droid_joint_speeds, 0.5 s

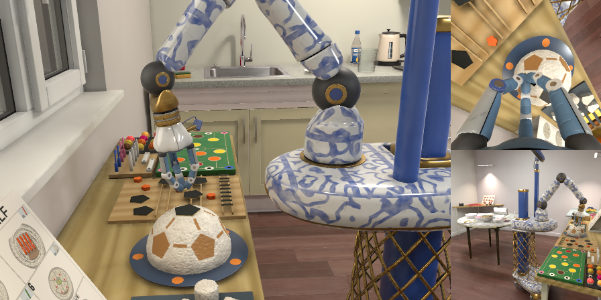R joints 15 31 29 114 -17 49 -86, 430 67 138, -16 0 -99, -33 94 5, 0, tips 0 -6 147, 7 4 148, -8 4 147. Torso joints 577. Base. Camera 352 1041 536, -2 -95 -31, -100 3 -2

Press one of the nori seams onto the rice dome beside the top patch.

[0.01, 0.09, 0.24, -0.10, -0.30, -0.09, -0.76, 1.00, 0.000, 0.000, 0.000, 0.000, 0.000, 0.000, 0.000, 0.000, 0.000, 0.000, 0.000, 0.000, 0.000]
